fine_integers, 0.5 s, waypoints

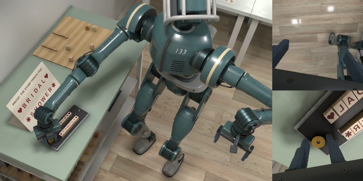R 635 -250 40, 1 0 -100, -91 42 -1, 34. L 296 433 302, 0 0 -100, 0 -100 0, 110. Base. Camera 1044 499 1456, -50 -35 -79, -63 78 5
63466,-24974,4022,-16912,26387,-116,3399,29576,43325,30153,31412,-10,-2,11000,0,0,0

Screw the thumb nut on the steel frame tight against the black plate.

63455,-24931,3955,-28790,12644,-200,3399,29584,43325,30174,31412,-10,0,11000,-6,3,1
